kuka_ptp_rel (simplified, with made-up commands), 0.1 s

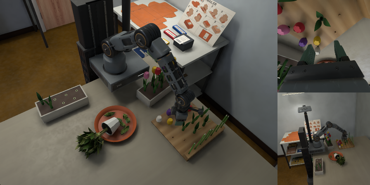R joints -9 45 87 1 47 -46, 573 84 134, 0 1 -100, 82 -58 -1, 57. Torso joints 516. Base. Camera 895 -476 1058, -49 41 -77, 59 81 5

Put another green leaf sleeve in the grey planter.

PTP_REL {A1 -0.71, A2 1.57, A3 -2.84, A4 -0.04, A5 1.35, A6 -0.72}
